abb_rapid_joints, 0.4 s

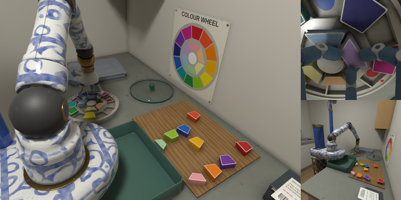R joints -65 52 -1 89 2 39 56, 287 464 39, 0 -1 -100, 99 12 -1, 29, tips 0 -24 132, 19 10 132, -19 11 132. Torso joints 583. Base. Camera 71 -413 614, 45 69 -56, 85 -53 3
MoveAbsJ [-64.9,52.1,-1.5,89.2,2.0,39.1,55.7], vmax, fine, tool0;
g_MoveTo 28.5;
Set_thumb [0.0,-24.0,132.5];
Set_index [18.5,10.3,132.2];
Set_middle [-18.5,11.0,132.5];
Set_torso [582.7];
Set_base [0.0,0.0,0.0];

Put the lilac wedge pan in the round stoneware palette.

MoveAbsJ [-64.9,52.5,-1.4,89.2,2.0,38.7,55.7], vmax, fine, tool0;
g_MoveTo 14.0;
Set_thumb [0.0,-21.8,131.5];
Set_index [14.2,7.9,129.7];
Set_middle [-12.8,8.7,129.5];
Set_base [0.0,0.1,0.0];
